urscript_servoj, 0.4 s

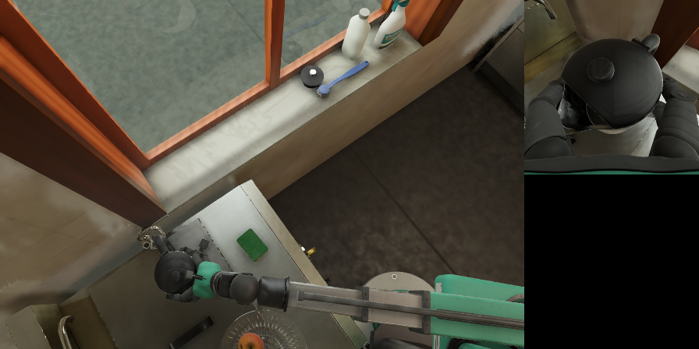R joints -93 118 154 -7 -39 98, 21 942 179, 3 78 -62, 100 -4 0, 112, tips 19 -65 148, 18 64 147, -18 64 147, -18 -64 147. Torso joints 802. Camera 11 700 1294, 29 6 -95, 17 -98 -1
servoj([-1.6206, 0.118, 0.154, -0.1147, -0.6775, 1.7178])
rq_move(28)
set_thumb([0.019, -0.065, 0.148])
set_index([0.018, 0.064, 0.147])
set_middle([-0.018, 0.064, 0.147])
set_ring([-0.018, -0.064, 0.147])
set_torso([0.802])

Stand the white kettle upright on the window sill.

servoj([-1.6195, 0.118, 0.154, -0.1098, -0.6771, 1.7161])
rq_move(58)
set_thumb([0.019, -0.028, 0.148])
set_index([0.018, 0.007, 0.142])
set_middle([-0.018, 0.007, 0.142])
set_ring([-0.018, -0.007, 0.142])
set_torso([0.835])
